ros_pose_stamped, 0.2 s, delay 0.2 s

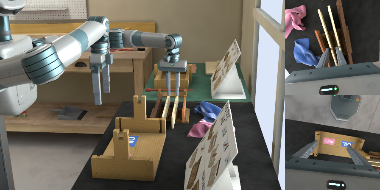R 499 -155 1096, 0 0 -100, 0 100 0, 128. L 729 338 946, -1 0 -100, -99 14 1, 29. Base. Camera 865 -1544 1559, -14 94 -31, 99 14 -3
right_pose: {position: {x: 0.4991, y: -0.1550, z: 1.0960}, orientation: {x: 0.000, y: -1.000, z: 0.000, w: 0.001}}
right_gripper: {position: 0.1280}
left_pose: {position: {x: 0.7291, y: 0.3384, z: 0.9462}, orientation: {x: 0.655, y: -0.755, z: -0.003, w: 0.004}}
left_gripper: {position: 0.0291}
base: {forward: 0.0000, left: 0.0000, turn_left: 0.000}

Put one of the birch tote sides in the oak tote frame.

right_pose: {position: {x: 0.4989, y: -0.1552, z: 1.0960}, orientation: {x: 0.000, y: -1.000, z: 0.000, w: 0.001}}
left_pose: {position: {x: 0.7380, y: 0.3497, z: 0.9189}, orientation: {x: 0.706, y: -0.708, z: -0.001, w: -0.001}}
base: {forward: -0.0001, left: -0.0002, turn_left: -0.001}
